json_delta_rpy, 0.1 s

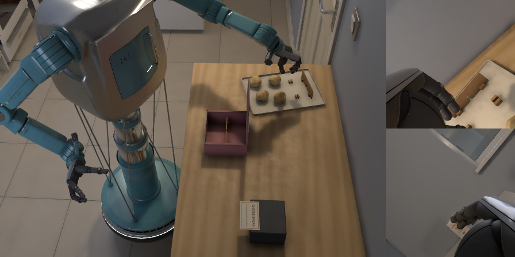R 223 -376 137, 98 12 15, 11 -99 8, 96, tips 15 -12 123, 21 106 124, 4 106 125. L 491 452 116, -7 10 -99, -75 -66 -2, 20, tips 15 -29 125, 21 -65 125, 4 -64 125. Base. Camera 987 -801 1309, -41 51 -76, 82 57 -5

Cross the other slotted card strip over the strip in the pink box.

{"left": {"position": {"x": 11.2, "y": 18.0, "z": -6.5}, "rotation": {"roll": 1.0, "pitch": 0.5, "yaw": -0.2}}}
